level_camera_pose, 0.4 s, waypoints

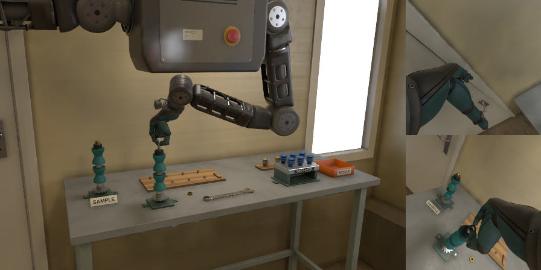R -141 301 1103, 0 100 1, -62 -1 78, 6, tips 17 31 107, 18 60 108, 6 44 67, -10 42 60. L -611 -89 1172, 0 100 0, 41 0 -91, 96, tips 15 12 123, 21 -106 124, 4 -106 125, -13 -107 122. Base. Camera 509, 0 23 97, 100 -1 0
R465575526500600501438499578006t500500500i500500500m500500500r500500500 L347478543500600500541500409096t500500500i500500500m500500500r500500500 B500500500

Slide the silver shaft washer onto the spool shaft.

R465576526500600501438499578003t499501499i500495498m500500499
